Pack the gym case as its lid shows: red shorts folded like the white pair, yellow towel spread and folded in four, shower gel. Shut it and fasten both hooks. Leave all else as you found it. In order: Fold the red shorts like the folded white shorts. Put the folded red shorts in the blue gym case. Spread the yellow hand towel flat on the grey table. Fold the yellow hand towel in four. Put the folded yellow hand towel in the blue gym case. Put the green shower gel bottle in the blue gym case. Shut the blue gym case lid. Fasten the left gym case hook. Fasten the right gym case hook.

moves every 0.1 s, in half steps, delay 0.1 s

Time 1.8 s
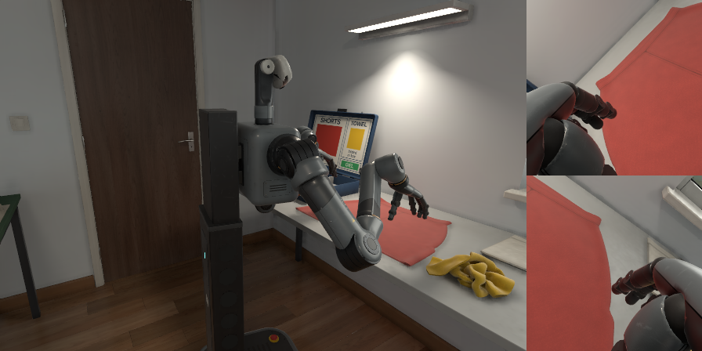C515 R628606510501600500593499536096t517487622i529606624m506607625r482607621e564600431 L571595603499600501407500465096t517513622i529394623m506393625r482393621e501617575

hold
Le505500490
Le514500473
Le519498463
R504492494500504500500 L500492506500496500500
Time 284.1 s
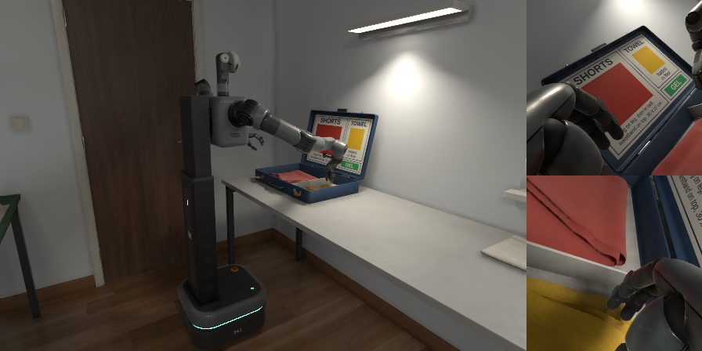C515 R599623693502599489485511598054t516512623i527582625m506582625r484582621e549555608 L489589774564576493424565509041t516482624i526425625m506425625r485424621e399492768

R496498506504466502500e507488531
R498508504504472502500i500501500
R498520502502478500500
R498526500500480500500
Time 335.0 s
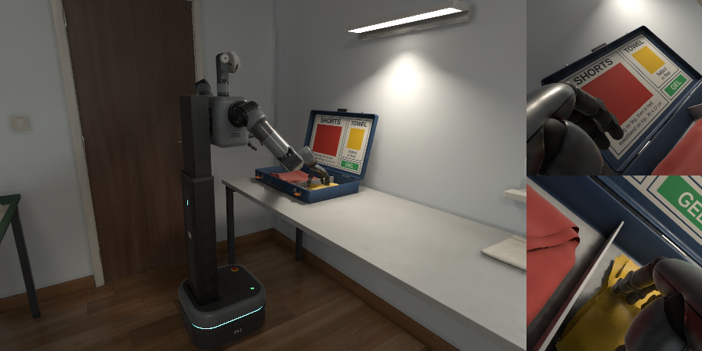C515 R579629690500600500585500552096t517488621i529605624m506607625r482607621e531574590 L489589774564576493424565509041t516482624i526425625m506425625r485424621e399492767

R491468493502498496500t500502502i500499501m500497500r500497500e503486484
R473468482507494491500e487490461
R460468471509492485500t500505502i500496501m500496500r500496500e477492444
R459466466511490483500t500508502i500497501m500501500r500496500
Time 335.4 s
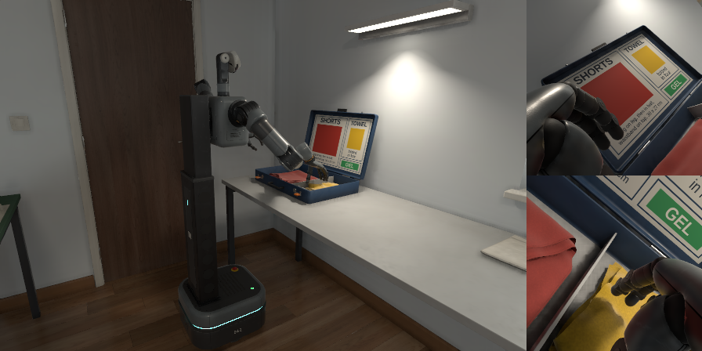C515 R574621687506600504583492555096t517489622i529603624m506604625r482604621e529571582 L489589775564576493424565509041t516482624i526425625m506425625r485424621e399492768

R458466468511490485500t500516503i499493502m500499500r500495500
R458466470511490485500t500503500i500496500m500496500r500497500
R458468470511490485500t500502499i500496500r500496500
R458468468511490485500m500495500r500496500
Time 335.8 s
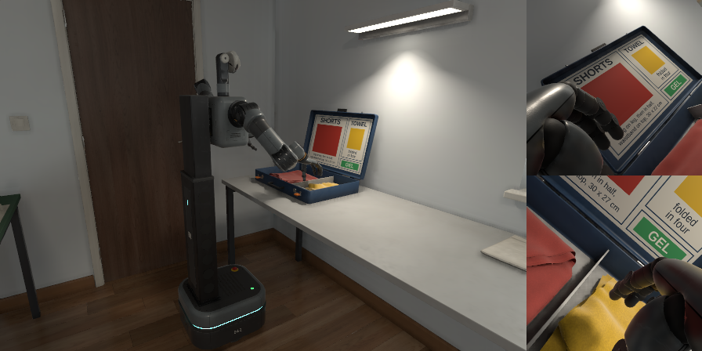C515 R566615681516598513578479559083t517500625i528597626m506601625r483600621e523568572 L489589774564576493424565509041t516482624i526425625m506425625r485424621e399492767

R466474475509492487500i500498499m500495500r500496500
R483486487t500504501i500498500m500498500
Rt500513501i500493501m500496500
Rt500499500i500499500m500498500
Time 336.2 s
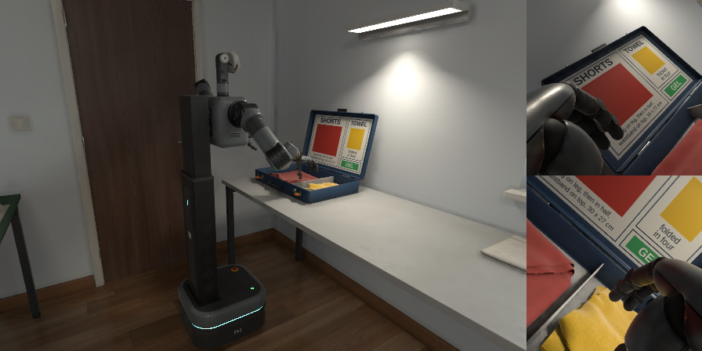C515 R561610677523596519574470561077t517502624i528594625m506597625r483595621e517565564 L488589774564576493424565509041t516482624i526425625m506425625r485424621e399492768

Rt500496499i500501500
hold
hold
R500500498
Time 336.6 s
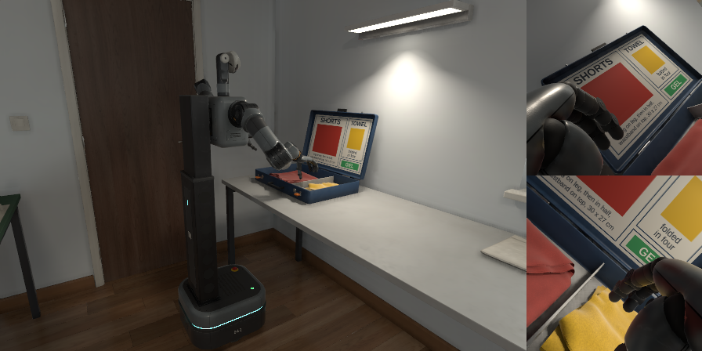C515 R561610677522596519574471561079t517499624i528595625m506595625r483595621e517565564 L489589774564576493424565509041t516482624i526425625m506425625r485424621e399492767

hold
hold
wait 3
L502500500
L508498505502500500500
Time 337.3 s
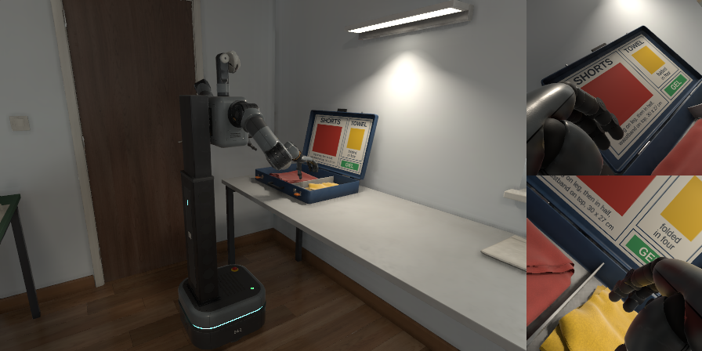C515 R561610677523596519574471561080t517498623i528595625m506595625r483595621e517565564 L489589774564576493424565509041t516482624i526425625m506425625r485424621e399492767

L513498507504502498500e482518502
L519498510504502496500e471530506
L525496514504502496500e469536505
L528494520506502499500e470542503
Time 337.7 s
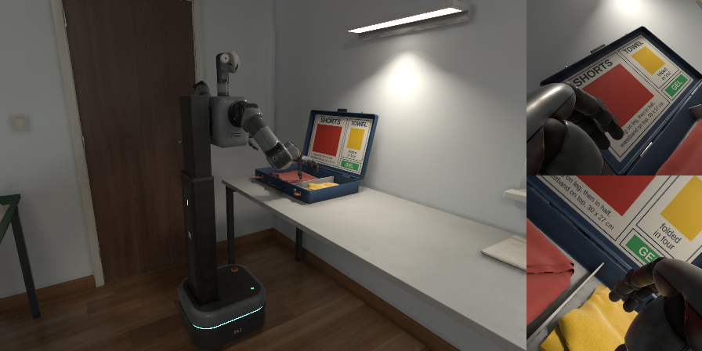C515 R561610677522596519574471561080t517498623i528595625m506595625r483595621e517565564 L492589776565576494425565511041t516482624i526425625m506425625r485424621e396496768

L534492525510500497500e470550503
L540490529510500497500
L541490536512496497500
L545490542512494497500e476580502
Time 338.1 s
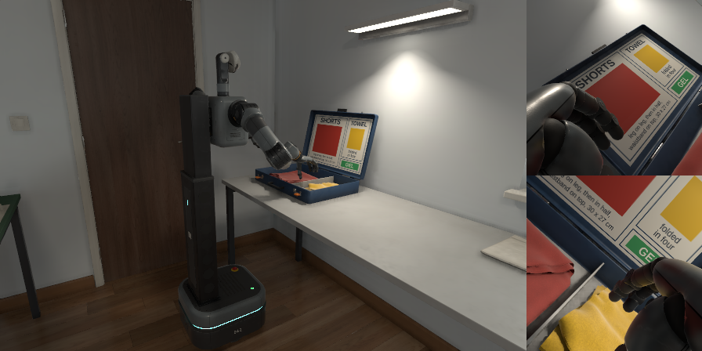C515 R561610677523596519574471561080t517498623i528595625m506595625r483595621e517565564 L499587781566575498426566516041t516482624i526425625m506425625r485424621e389507769

L548488548512492497500e478590500
L548488556512486497500e486594495
L547488560512482499500e497604494
L545492562510480501500e507608491
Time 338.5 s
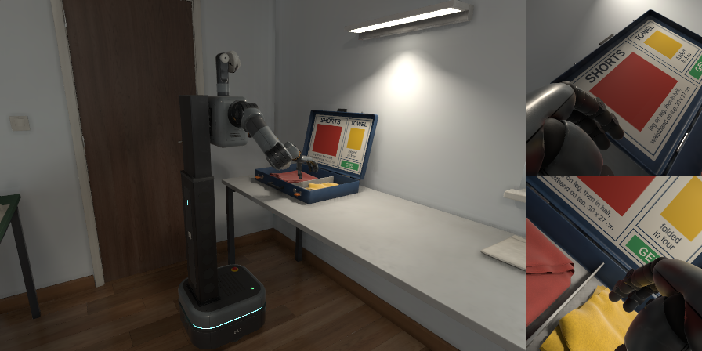C515 R561610677523596519574471561080t517498623i528595625m506595625r483595621e517565564 L511585794567573511426565516041t516482624i526425625m506425625r485424621e385531769

L543494566508478501500e519610488
L539496563504474502500e530610482
L537504561500472504500e542610477
L537510557496470506500e552604474
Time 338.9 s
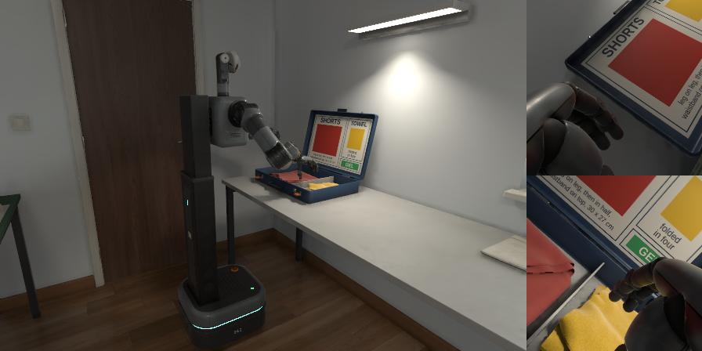C515 R561610677523596519574471561080t517498623i528595625m506595625r483595621e517565564 L520584808562574526423563506041t516482624i526425625m506425625r485424621e391554766

L536518547491472507500e563600469
L533522539489472507500e569590466
L532528529487472509500e573578462
L531534519485474511500e578568460
